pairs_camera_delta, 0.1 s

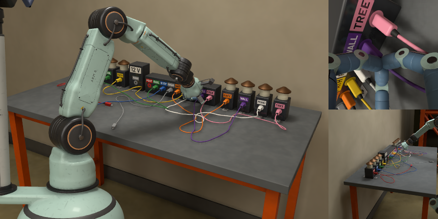R 151 -48 1593, 36 42 83, -43 87 -26, 0, tips 0 -9 131, 7 2 134, -8 2 134. Base. Camera 582, 2 -93 -37

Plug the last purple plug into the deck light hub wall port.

position x=+0 y=+0 z=+0 grip=+17 thumb thumb_x=+0 thumb_y=-8 thumb_z=+1 index index_x=+8 index_y=+8 index_z=-2 middle middle_x=-7 middle_y=+7 middle_z=-2 | base forward=+0 left=+0 turn_left=+0.0
